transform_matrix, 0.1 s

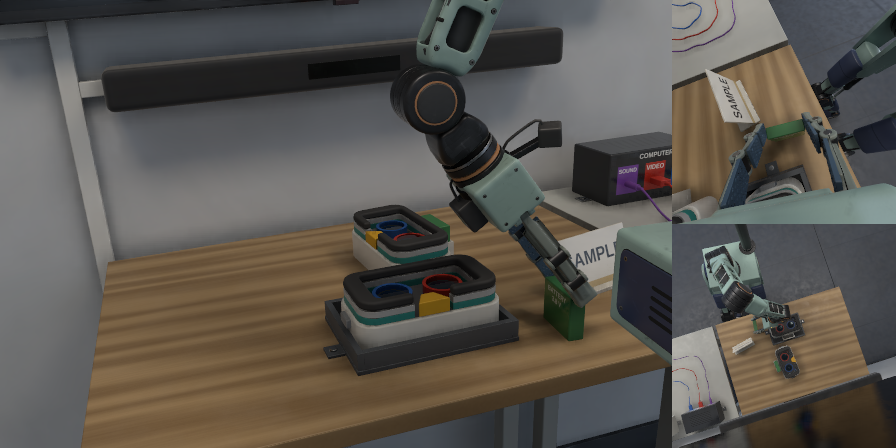R 322 78 72, -1 -58 -81, -100 2 0, 63. Camera -322 452 409, 93 -15 -34, -18 -98 -7
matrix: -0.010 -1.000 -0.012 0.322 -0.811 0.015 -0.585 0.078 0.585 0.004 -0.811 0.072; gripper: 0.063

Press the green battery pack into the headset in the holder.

matrix: -0.011 -1.000 -0.012 0.322 -0.811 0.016 -0.585 0.078 0.585 0.004 -0.811 0.072; gripper: 0.053
